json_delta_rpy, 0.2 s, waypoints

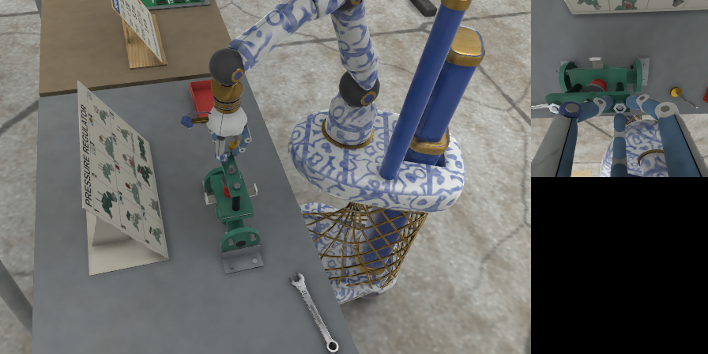R 375 309 221, 0 0 -100, -13 -99 0, 23, tips 0 -20 147, 17 10 146, -17 10 146. Base. Camera 221 1095 1063, 4 -65 -76, -99 -14 7

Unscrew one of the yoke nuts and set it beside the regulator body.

{"arm": {"position": {"x": 0.0, "y": 0.2, "z": -0.3}, "rotation": {"roll": 0.0, "pitch": 0.0, "yaw": 3.5}, "grip": 0.11, "thumb": {"thumb_x": 0.0, "thumb_y": 5.0, "thumb_z": 0.0}, "index": {"index_x": -3.0, "index_y": -2.0, "index_z": 0.0}, "middle": {"middle_x": 4.0, "middle_y": -2.0, "middle_z": 0.0}}, "base": {"forward": 0.1, "left": 0.0, "turn_left": 0.0}}
